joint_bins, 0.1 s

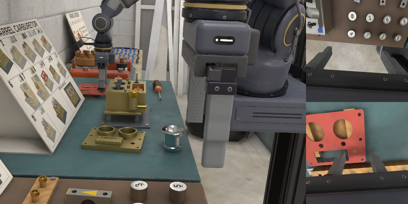R joints 7 48 -16 96 -14 32 -5, 475 -321 808, 0 0 -100, -1 -100 0, 52. L joints 39 14 -23 93 -5 57 -59, 260 587 989, 0 0 -100, 0 -100 0, 110. Torso joints 542. Base. Camera 331 936 1128, -4 -95 -30, -100 3 5

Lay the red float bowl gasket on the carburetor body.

128 128 128 128 128 128 128 121 128 128 128 128 128 128 128 255 128 128 128 128
